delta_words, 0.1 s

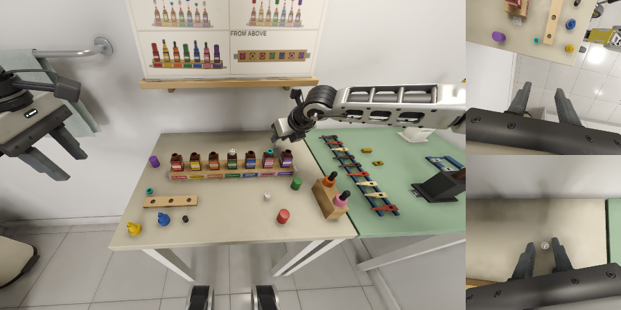R 163 346 429, -16 86 48, 95 0 31, 30. L -312 221 197, 0 100 0, 5 0 -100, 43. Base. Head 0 45. Camera 393, 0 71 71, 100 0 0

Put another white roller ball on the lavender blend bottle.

R down 9 away 3 tipaway 0 L right 0 B500500500
